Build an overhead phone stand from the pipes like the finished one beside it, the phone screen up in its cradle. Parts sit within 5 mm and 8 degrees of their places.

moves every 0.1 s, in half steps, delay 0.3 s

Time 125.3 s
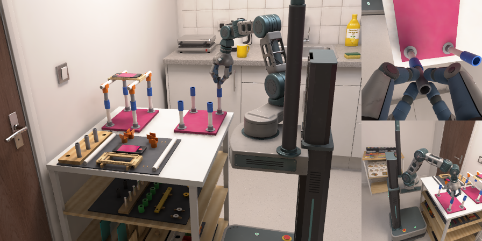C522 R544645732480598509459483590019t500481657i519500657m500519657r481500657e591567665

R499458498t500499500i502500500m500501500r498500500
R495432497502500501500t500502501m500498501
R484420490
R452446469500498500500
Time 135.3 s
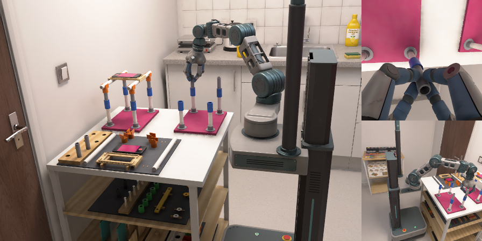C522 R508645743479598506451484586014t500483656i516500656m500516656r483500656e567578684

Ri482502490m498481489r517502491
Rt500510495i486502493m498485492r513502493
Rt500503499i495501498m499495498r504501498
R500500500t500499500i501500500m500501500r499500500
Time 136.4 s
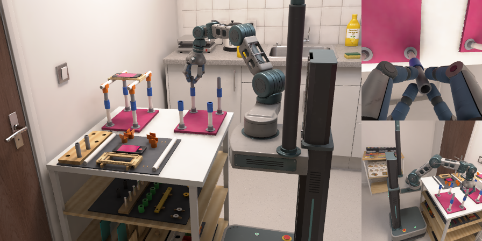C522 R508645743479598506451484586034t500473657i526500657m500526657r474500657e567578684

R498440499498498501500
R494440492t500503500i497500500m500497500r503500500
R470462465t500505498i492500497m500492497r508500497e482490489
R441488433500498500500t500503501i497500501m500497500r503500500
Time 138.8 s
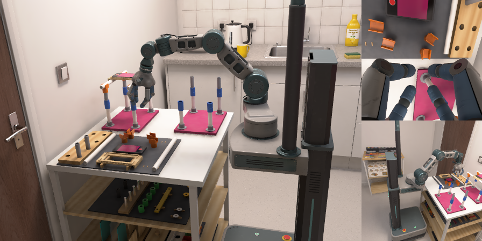C522 R438650665472596505446480582037t500472657i528500657m500528657r472500657e525581653

R404524446501498502500
R403524450501498504500
R404524454501498504500
R404524454
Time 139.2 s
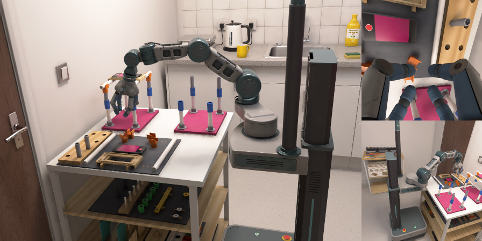C522 R419655652471596505446479581037t500472657i528500657m500528657r472500657e507589646

R406522455501498502500
R416520459501498504500
R437514471501498504500
R459510483
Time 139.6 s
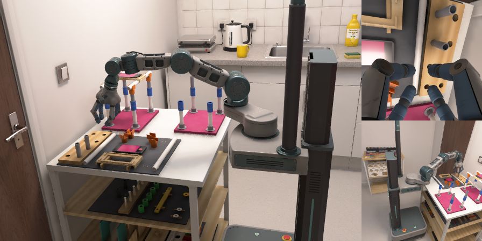C522 R399661642470595505445478581037t500472657i528500657m500528657r472500657e488599637

R479504493
R492500498
hold
hold
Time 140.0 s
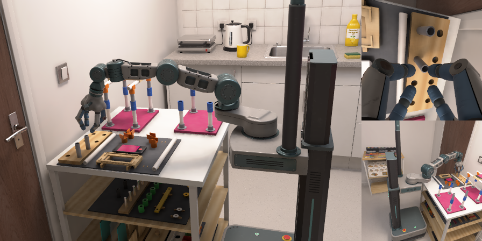C522 R387664635468595505444477580037t500472657i528500657m500528657r472500657e479605631

R493516502
R486534507
R481552508e484538500
R484560506t500505500i494500500m500494500r506500500e487540501
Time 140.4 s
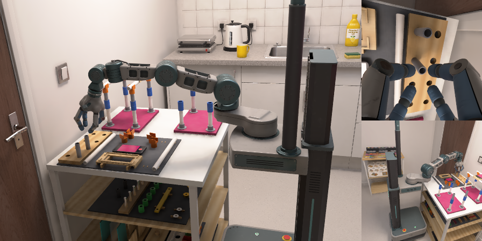C522 R386664635468595505444477580037t500472657i528500657m500528657r472500657e479606631

R491554504i496500500m500496500r504500500e491532502
R497540503t500506498i490500496m500490496r510500496
R499522502t500504500i496500500m500496500r504500500
Rt500503501i497500501m500496501r503500501
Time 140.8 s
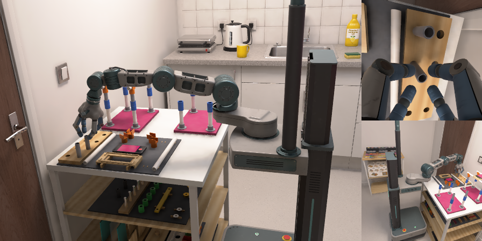C522 R383675637468595505444477580032t500475657i525500657m500526658r475500657e476613631

R500500500t500502501i499500502m500499502r501500502
Rt500504501i497500501m500496501r503500501
Rt500507497i490500495m500490495r510500495
Rt500514492i479500488m500479488r521500488
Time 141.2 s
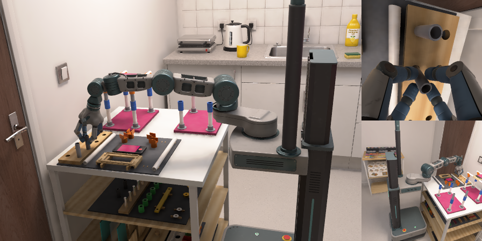C522 R383679637468595505444477580021t500480657i520500657m500520657r480500657e475615631

R500496500t500515491i477500486m500477486r523500486
R500480500t500513493i480500489m500480488r520500489
R504464501t500514493i477500487m500477486r523500487
R527458507t500515491i476500485m500475484r524500485
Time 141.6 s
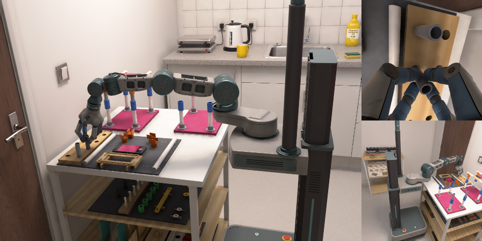C522 R383679637468595505444477580015t500483656i517500656m500517657r483500656e476615631

R554460516
R583462524501500498500m500476485
R599468526t500516491i475500484m500475484r526500484e593446541
R607470526499500496500t500517490i473500483m500473482r527500482
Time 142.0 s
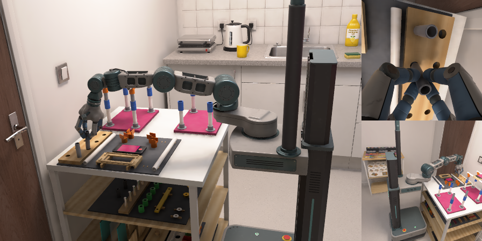C522 R386672638468595505444477580014t500483656i516500656m500516656r484500656e481607634

R608470528m500472482r528500482
R607470526
R607470526499500496500t500518490i473500482
R607470526497500495500
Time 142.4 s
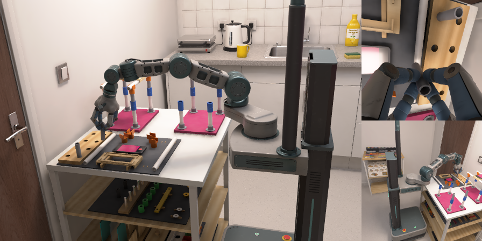C522 R407665644469595506444477580014t500483656i516500656m500516656r484500656e502595642

R606470528
R608470528499500496500
R608470528e594464510
R606472528499498496500
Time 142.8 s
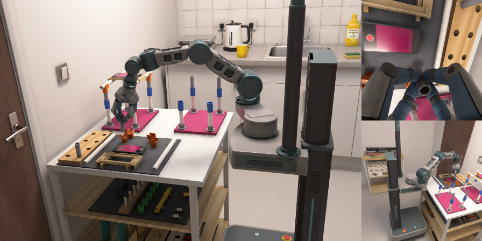C522 R429659650470595505444478580014t500484656i516500656m500516656r484500656e523583647

R606470528499498496500
R605470527499500496500
R606470528499500496500
R608470528499500496500
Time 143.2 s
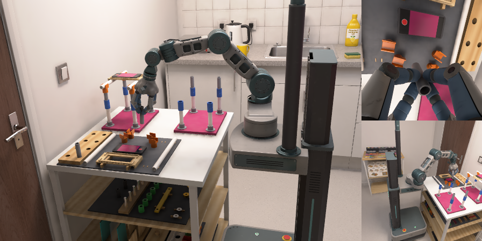C522 R452652656471596505443479580014t500484656i516500656m500516656r484500656e544575649

R606470530497500495500
R604470529
R606470528499500496500
R608470528
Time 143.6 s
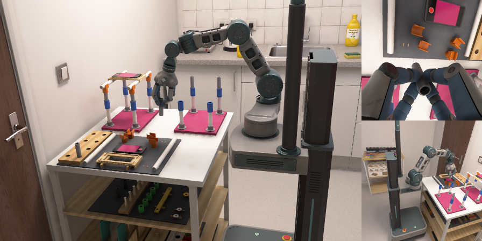C522 R475646662473596505443480580014t500484656i516500656m500516656r484500656e565567649

R606472528499500496500
R606472530499500496500
R606472530499500496500
R602476529499500496500
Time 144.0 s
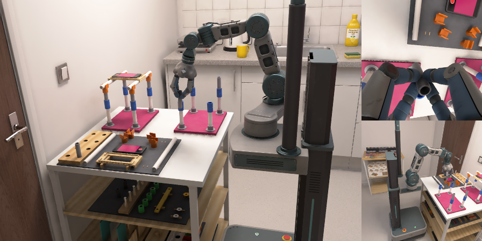C522 R498640668474597504443481580014t500484656i516500656m500516656r484500656e585562645

R592482526499500496500
R567496520
R543508511
R519508505
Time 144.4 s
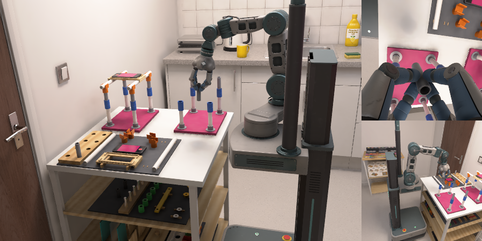C522 R520634674476597504442482580014t500484656i516500656m500516656r484500656e600560639

hold
hold
hold
R498512501501500498500
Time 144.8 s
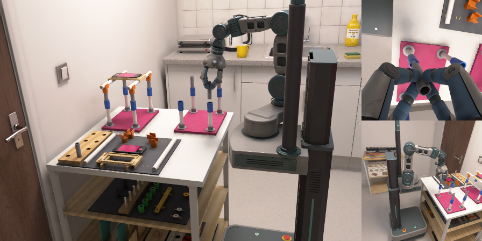C522 R528635676477597504442483580014t500484656i516500656m500516656r484500656e603560637

R499524504502500499500t500517491i473500483m499472482r528500481
R499526502e495504495
R502522501
R502522501
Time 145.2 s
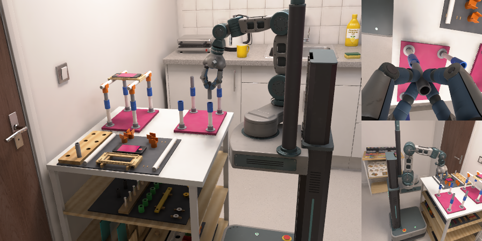C522 R527637677478597504442483580014t500484656i516500656m500516656r484500656e602560638

R499526502
R500528500
R501524498i474500484m499473482r528500482
R500514500
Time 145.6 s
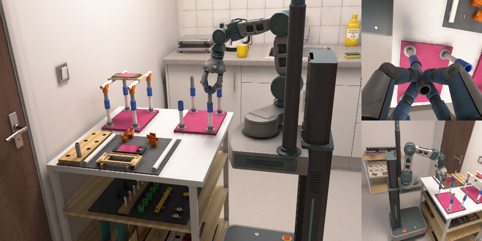C522 R528642677478597505442483580014t500483656i516500656m500516656r484500656e601561637

hold
R500502500
hold
Rt500513494i480500489m499479488r521500488
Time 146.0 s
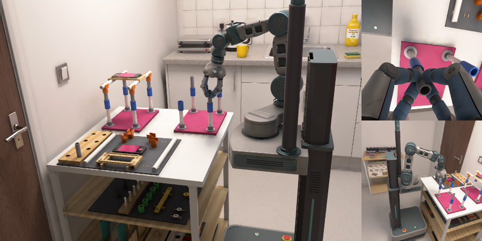C522 R528646677478597505442483580014t500483656i516500656m500516656r484500656e601561638

Rt500504498i493500496m500493496r507500496
R500500500t500499500i501500500m500501500r499500500
Rt500497500i503500500m500503500r497500500
R498498499t500495500i505500500m500505500r495500500
Rt500487500i513500500m500513500r487500500
R500492500t500488501i512500501m500513501r488500501
R500478500t500492501m500509501
R498462499t500498501
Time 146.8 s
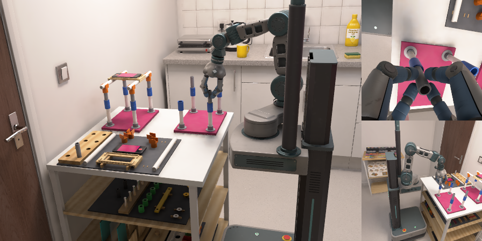C522 R527646677478597505442483580027t500476656i523500656m500522656r477500656e601561638

R487446495
R470442488499500502500t500503500i497500500m500497500r503500500
R438466476499498502500t500505498i492500497m500492497r508500497
R410498466499498502500t500502500i498500500m500498500r503500500
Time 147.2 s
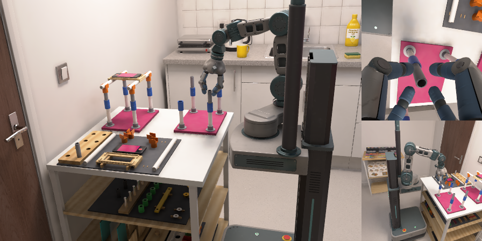C522 R526638676477597505442483580043t500469657i531500657m500531657r469500657e602561637

R395516460501498502500t500506498i491500497m500491497r509500497
R395518458501498504500t500498501i503500501m500503501r497500501
R399518459501498504500t500504499i493500498m500493498r506500498
R399520459499498504500t500498501i504500502m500504502r496500502e420516514
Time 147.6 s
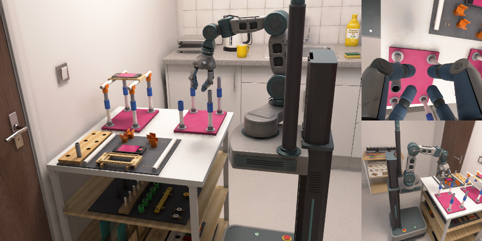C522 R510635670476597505442482579034t500473657i526500656m500526656r474500656e592561643

R397522459499498504500e417520509
R397520459501498504500
R397520459501498504500
R397520461501498504500
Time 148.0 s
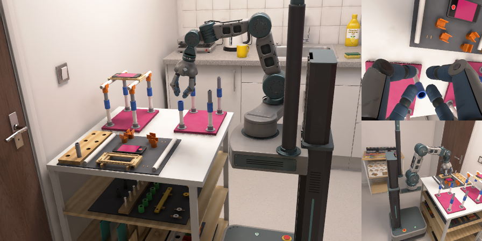C522 R488639661474597504441481578034t500473657i526500656m500526657r474500657e575564646

R399520459500498506500
R397520459
R397520461501498504500
R397520461501496504500e410540489
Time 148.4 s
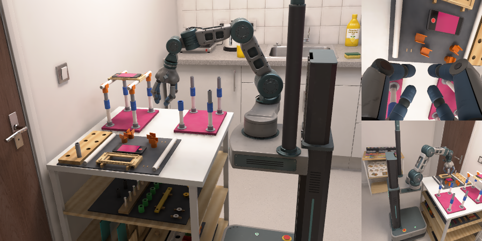C522 R466644652472596504440479577036t500472657i528500657m500528657r473500657e555569647

R399520459500496506500
R399518461
R397520461501498504500
R397520461501498504500
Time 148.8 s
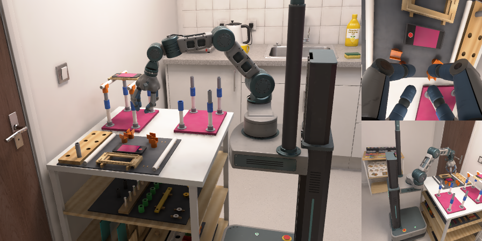C522 R444648643470595503439478576036t500472657i528500657m500528657r473500657e535577645

R399520461500498506500
R399518461
R397520461501498504500
R397520461501498504500e408550464
